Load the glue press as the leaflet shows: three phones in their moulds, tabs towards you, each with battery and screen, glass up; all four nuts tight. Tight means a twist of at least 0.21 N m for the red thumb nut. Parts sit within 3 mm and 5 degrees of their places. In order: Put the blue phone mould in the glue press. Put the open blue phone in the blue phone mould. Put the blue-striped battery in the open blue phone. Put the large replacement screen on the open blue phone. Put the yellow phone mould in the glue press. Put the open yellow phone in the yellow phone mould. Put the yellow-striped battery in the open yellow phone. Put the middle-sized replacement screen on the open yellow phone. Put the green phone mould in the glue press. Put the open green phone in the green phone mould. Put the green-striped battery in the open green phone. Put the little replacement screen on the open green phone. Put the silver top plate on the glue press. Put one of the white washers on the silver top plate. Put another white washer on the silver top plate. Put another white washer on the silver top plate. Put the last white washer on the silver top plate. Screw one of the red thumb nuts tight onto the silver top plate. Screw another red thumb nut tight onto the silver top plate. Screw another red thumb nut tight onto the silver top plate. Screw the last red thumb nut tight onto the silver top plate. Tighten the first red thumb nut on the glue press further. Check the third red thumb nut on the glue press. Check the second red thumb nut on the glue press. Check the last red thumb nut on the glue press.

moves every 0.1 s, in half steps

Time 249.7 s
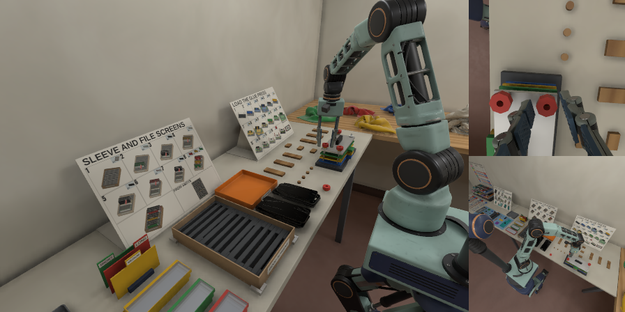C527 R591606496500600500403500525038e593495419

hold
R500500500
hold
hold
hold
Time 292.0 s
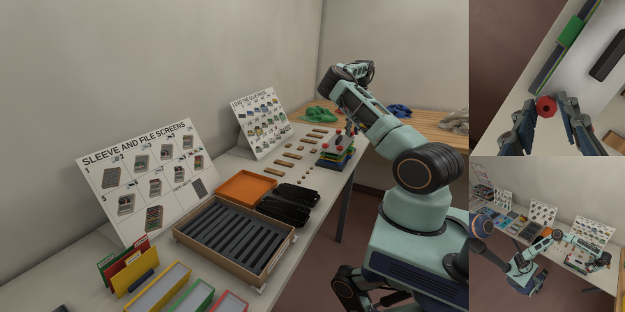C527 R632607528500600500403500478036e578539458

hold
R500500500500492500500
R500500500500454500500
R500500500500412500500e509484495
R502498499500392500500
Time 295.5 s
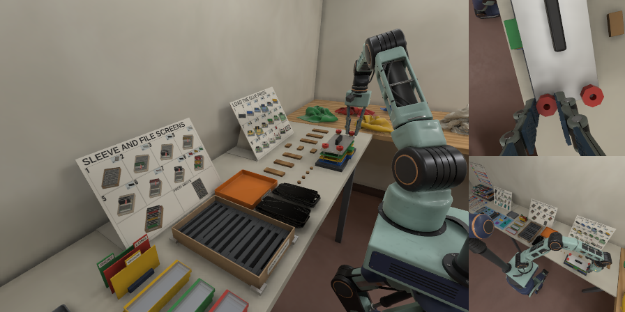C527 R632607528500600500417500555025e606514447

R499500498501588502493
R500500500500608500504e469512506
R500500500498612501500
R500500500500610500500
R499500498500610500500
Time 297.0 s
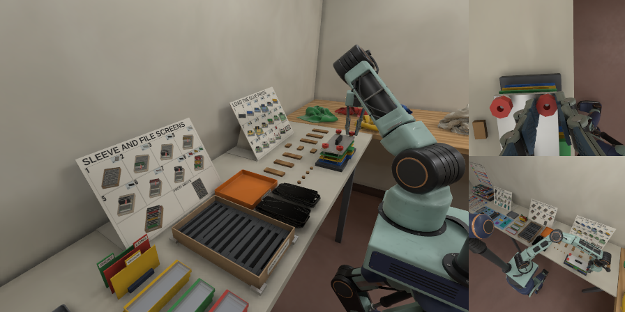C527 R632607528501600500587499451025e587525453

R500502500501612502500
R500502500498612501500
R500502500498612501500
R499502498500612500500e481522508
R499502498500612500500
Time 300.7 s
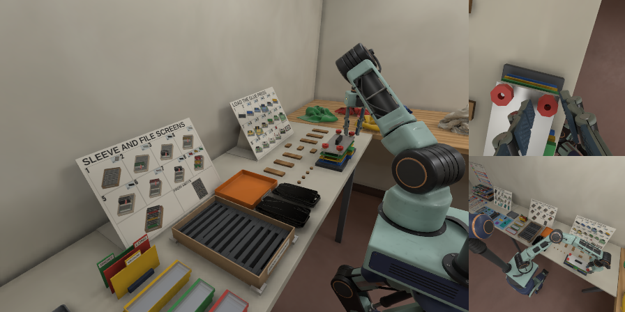C527 R632607528500600500600500500038e590523452

R500500500500386500500e521486494
R500500500500384500500
R500500500502388499500
R501498502502420499500
R500500500500468500482
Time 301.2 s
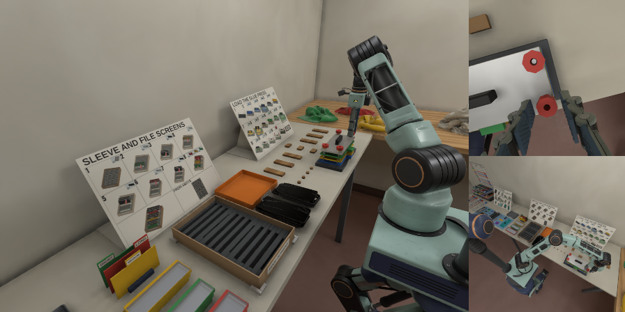C527 R632607528500600500555500583038e596518450

R500500500500494500500
hold
R500500500
R500500500500502500500
R500500500500534500500
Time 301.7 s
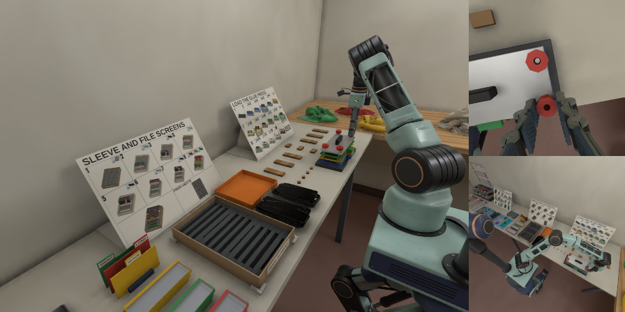C527 R632607528500600500553500585025e596518450

R500500500500578500493e478514507
R500500500500604500504
R500500500500610500500
R500500500498612501500
R500500500498610501500e477522510
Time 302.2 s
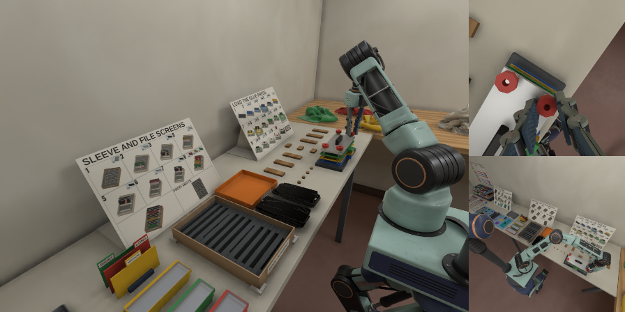C527 R632607528500600500599500510025e590522452

R499500498500610500500
R499500498500612500500
R499500498498610501500e482522509
R499502498500610503500
R499502498500612500500
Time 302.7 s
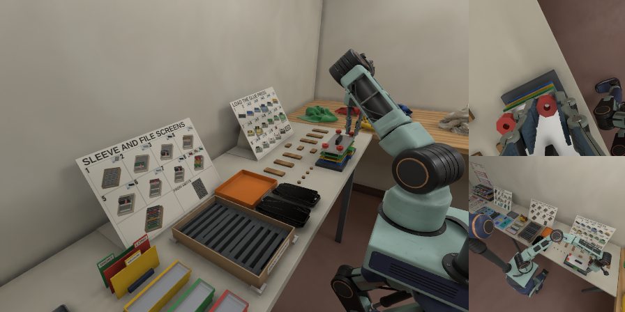C527 R632607528500600500560500420025e585528454

R499502498500612500500e482524509
R499502498501612502500
R499502498500610500500
R499502498500594500500e486522508
R499502498500572500500
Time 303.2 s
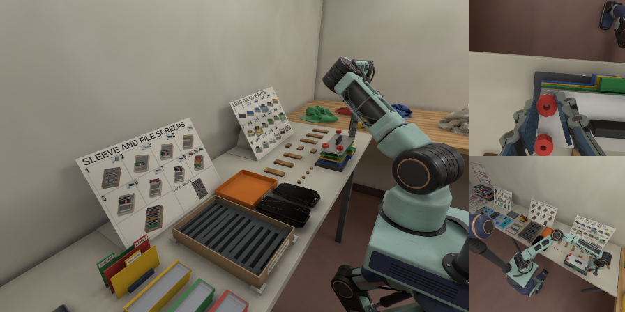C527 R632607528500600500465500406026e581533456

R500502500498560501500
R502502499500556500490
R502502499500540500490
R500502497500518500510
hold
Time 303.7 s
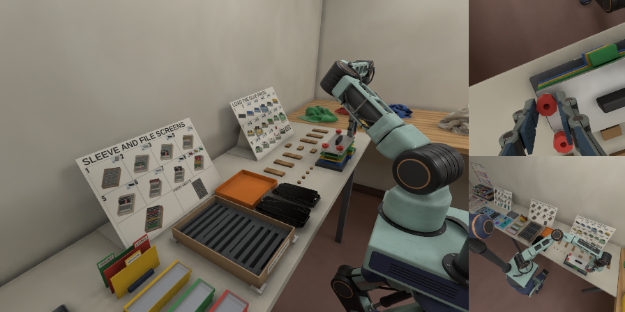C527 R632607528500600500432500427027e580535457

hold
hold
hold
hold
hold
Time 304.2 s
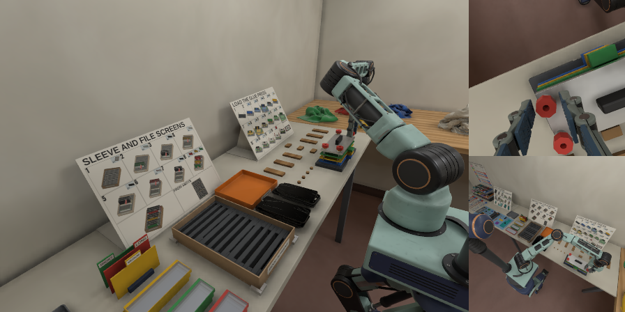C527 R632607528500600500431500428038e580535457

hold
R501480502500498500500
R501462502500492500500
R500456500500464500500e511482494
R498460497500432500500e508478491
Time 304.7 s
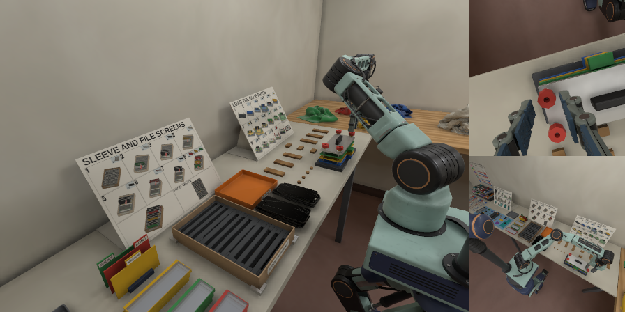C527 R632601528500600500441500420038e581533456

R493470491500418500500e503472485
R486478483500412500500e497468477
R482486474500410500500e489464470
R479492470500412500500
R478496469499412498500
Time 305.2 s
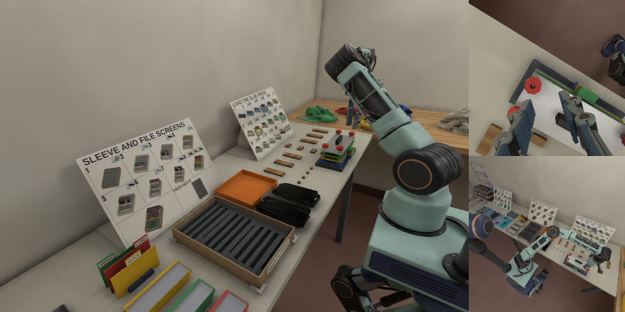C527 R627595522500600500527500404038e580523449

R477498467499410498500
R474498464500410500500e489462460
R476500463500412500500
R474500464499412498500
R476498466499412498500
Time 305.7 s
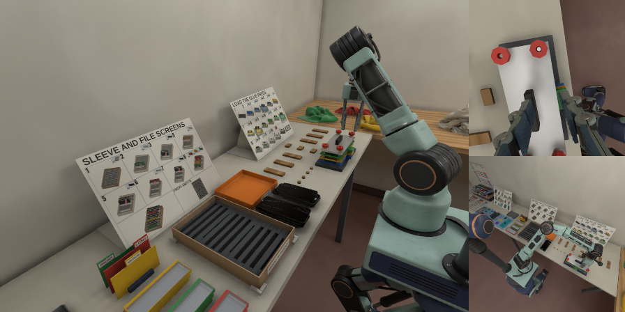C527 R620595512500600500590500457038e578512437

R476498466499412498500
R477500465500412500500e509464457
R474500464500412500500
R474500464499412498500
R476498466499410498500
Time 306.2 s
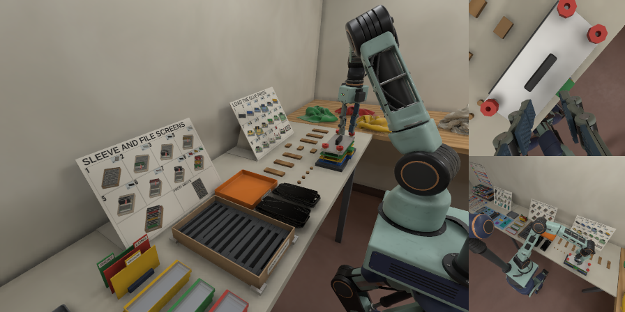C527 R614595502500600501592499540038e582501425

R476498466499410498500
R476498466500412500500
R474500464500412500500e523476461
R476502466499412498500
R477504467499412498500
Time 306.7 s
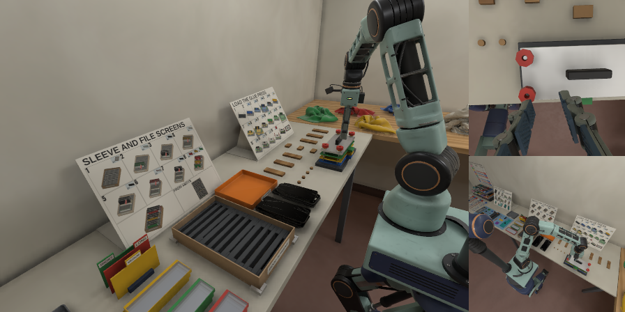C527 R607596493501600501531499595038e589494413

R481506472500414500500
R482510474498412501500
R487516480497414500500
R492520486500422500500
R495520494500442500500
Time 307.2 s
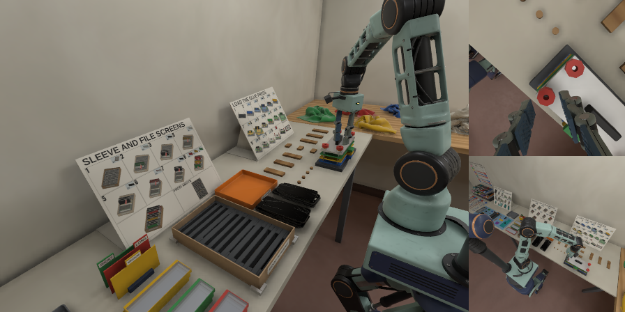C527 R603600487500600500455500589038e595491409

R498516497500460500500
R499510498500480500500
hold
hold
hold
R501512502500500500500
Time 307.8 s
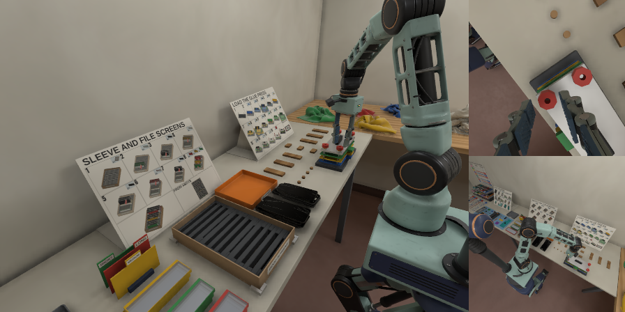C527 R603601487500600500443500582038e595491409

R501524502500498500500
R500526503500496500500
R500520500
R499510498
R499502498500500500483
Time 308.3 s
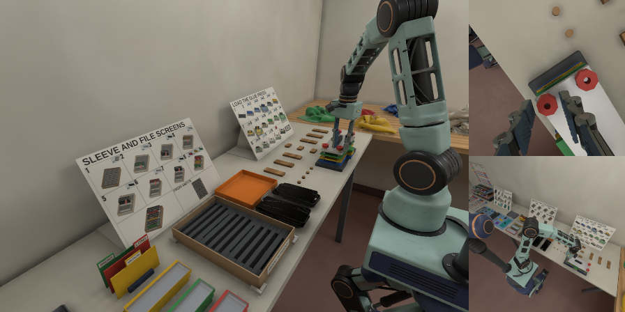C527 R603606487500600500442500581038e594492412

R500500500
hold
hold
R500500500500508500500
R500500500500548500493e484504500
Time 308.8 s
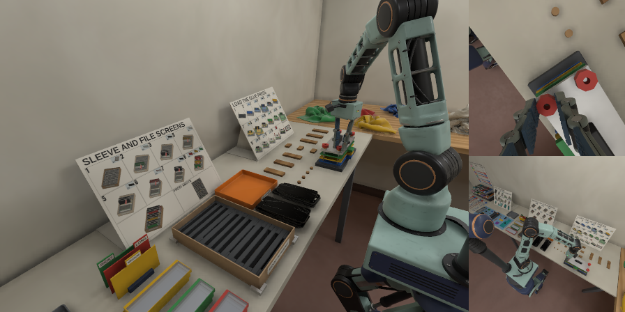C527 R603606487500600500444500583025e594492412

R500500500500592500504
R500500500500614500500
R500500500500616500500
R500502500500618500500e468508502
R500502500500618500500
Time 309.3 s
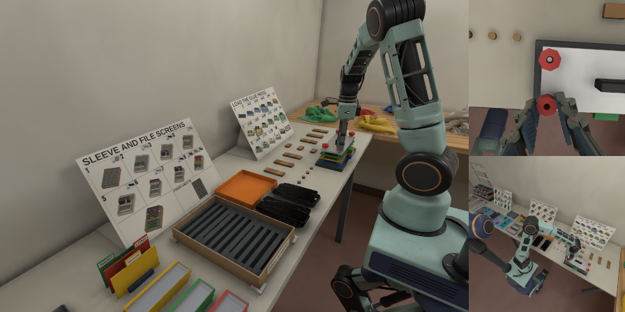C527 R603606487500600500540500592025e587494412

R500502500500616500500e461512502
R500502500501616502500
R502502499501616502500e457518503
R502502499498616501500
R500502500498616501500
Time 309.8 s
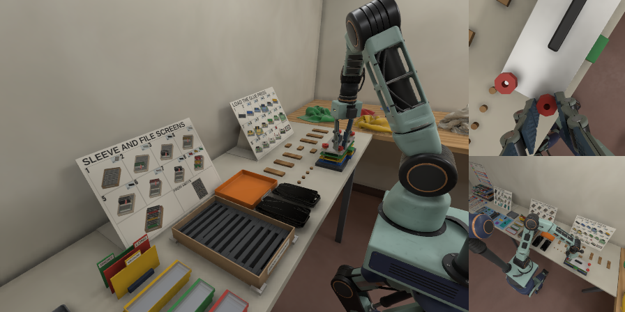C527 R603606487500600500600500505025e576498413

R502502499498616501500e446530509
R502502499500616500500
R502502499500616500500
R502502499500616500500e444542513
R502502499500616500500
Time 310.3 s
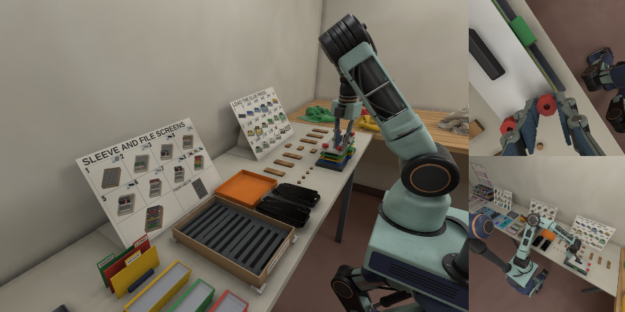C527 R603606487500600500549500413025e561507415

R502502499500616500500
R502502499500618500500e451552516
R502502499500618500500
R502504499500616500500
R502504499500618500500e462556520
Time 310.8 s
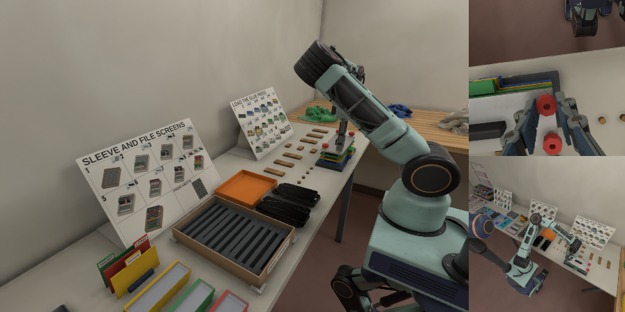C527 R603606487500600500443500418025e549520419

R502504499498610501500
R502504499498568501500
hold
hold
R502504499499500498500
hold
